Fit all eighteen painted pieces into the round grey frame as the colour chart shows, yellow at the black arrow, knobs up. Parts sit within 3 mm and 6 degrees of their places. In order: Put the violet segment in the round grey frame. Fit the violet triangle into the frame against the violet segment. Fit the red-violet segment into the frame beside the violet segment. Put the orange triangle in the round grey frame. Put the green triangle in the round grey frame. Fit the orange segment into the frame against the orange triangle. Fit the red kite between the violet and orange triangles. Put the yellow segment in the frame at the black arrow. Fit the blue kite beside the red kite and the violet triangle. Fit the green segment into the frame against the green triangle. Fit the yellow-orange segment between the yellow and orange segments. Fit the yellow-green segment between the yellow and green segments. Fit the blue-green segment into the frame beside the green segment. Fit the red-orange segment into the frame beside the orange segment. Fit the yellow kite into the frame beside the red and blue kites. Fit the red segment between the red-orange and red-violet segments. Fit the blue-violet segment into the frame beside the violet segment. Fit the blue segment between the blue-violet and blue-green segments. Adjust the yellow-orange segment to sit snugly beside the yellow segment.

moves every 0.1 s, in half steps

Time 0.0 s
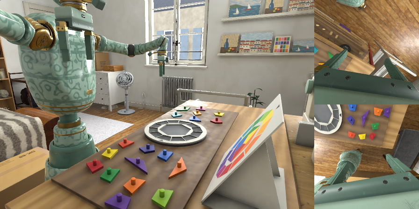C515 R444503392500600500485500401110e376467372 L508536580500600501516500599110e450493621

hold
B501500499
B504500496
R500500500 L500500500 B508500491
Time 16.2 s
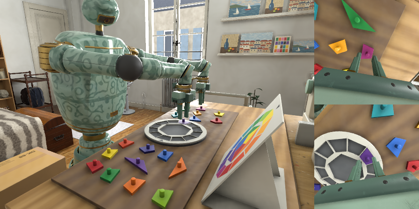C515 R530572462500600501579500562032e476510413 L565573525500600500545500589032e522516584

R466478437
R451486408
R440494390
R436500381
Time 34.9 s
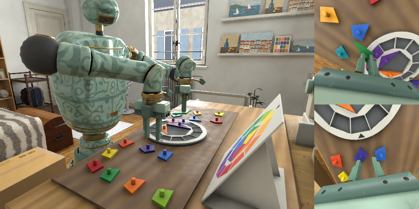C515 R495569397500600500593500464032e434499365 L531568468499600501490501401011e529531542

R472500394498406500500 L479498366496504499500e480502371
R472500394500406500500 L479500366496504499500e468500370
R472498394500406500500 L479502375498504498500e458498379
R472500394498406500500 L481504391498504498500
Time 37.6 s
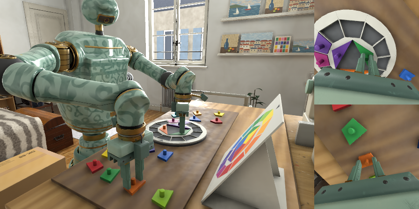C515 R485580355500600500564500576032e414511359 L525578431500600500485500401011e514534502

hold
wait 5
R500500502500500500468 L500500500500500500521
hold
hold
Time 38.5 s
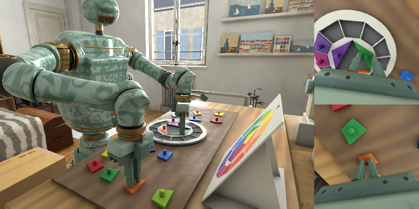C515 R485580355500600500564500576011e414511359 L525578431500600501485501401032e514534502

hold
R500496500 L498496502
R500486500 L498490500
R500472502 L500482500
R499458506500504500500 L502474502
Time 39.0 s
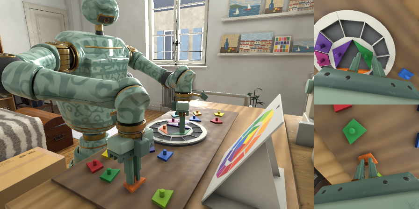C515 R485577355500600500565500576011e413509359 L525576431500600500486500401032e515533502

R500452514500512500500 L510470510
R505458540500532500500 L530472528
R509470566500556500500 L553478546
R511484597500580500500 L576490564
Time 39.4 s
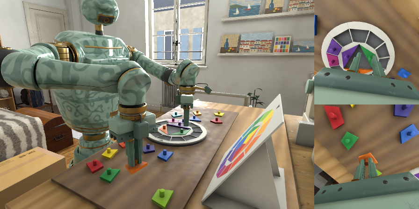C515 R486569363500600499581500559011e414505359 L531571436500600500485500401032e519530507

R514494616502596500500 L592498577
R515498624502604500500e547476510 L598500586
R514498626502606500500e556472514 L598498586
R514498626500608500500e566472520 L599498584
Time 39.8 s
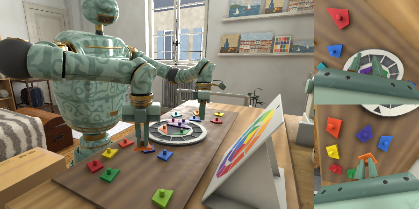C515 R489568389500600500599500489011e423501361 L552570454499600500485500401032e525530520

R514500626502608500500e572472527 L595500582
R514498626502608498500 L586502574
R512498626502608498500 L570506561498500498500
R513500624502606500500 L544510538
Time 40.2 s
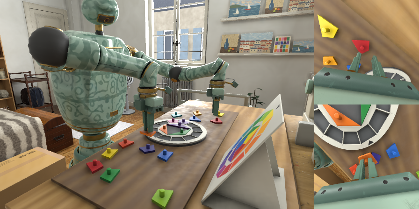C515 R492568415500600499561499421011e440494368 L570571469499600500485500401032e528528527

R515500622502604500500 L521514518
R513502610502592500500 L507512505
R510504591502576498500 L502508500
R506508558502550498500
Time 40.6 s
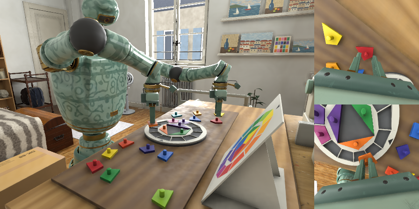C515 R495569438500600499498499400011e456488382 L573574472500600500485500401032e528529527

R503510529502526498500
R500508510500510500500 L498498500
R499506504
hold
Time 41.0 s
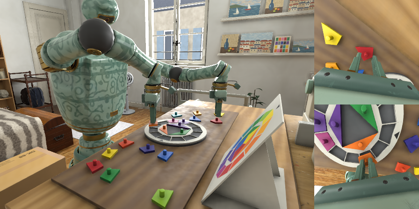C515 R495571442500600499486499401011e459488386 L573574472500600500485500401032e528529527

hold
hold
hold
R500498500
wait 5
L498498500
hold
hold
R498502500
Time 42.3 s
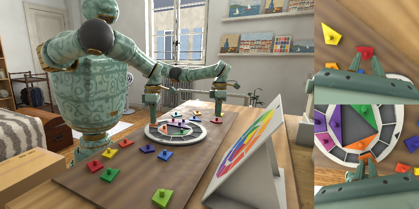C515 R495571442500600500486500401011e459488386 L573574471500600500485500401032e528529527

R498512502 L498508502
R498520502502500498500 L496518501
R498522502 L496522501
R498520500 L496522501
